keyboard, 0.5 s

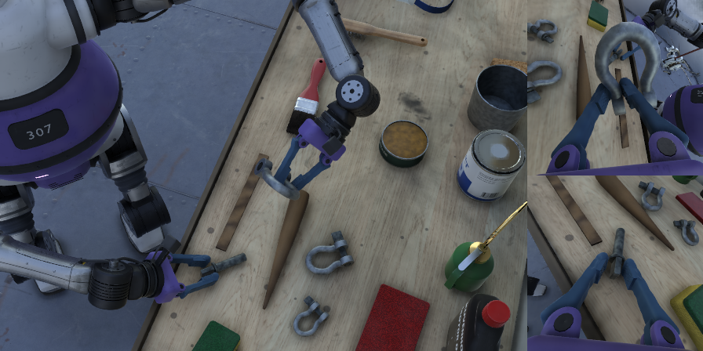R -86 1253 514, 75 56 36, 43 0 -90, 24. L 69 1144 651, -61 55 -57, -75 -63 20, 16. Camera 1273, 2 86 50, 100 -2 0

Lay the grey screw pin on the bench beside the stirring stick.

R> a10 r20 s4 L> d3 k4 q1 l5 x16
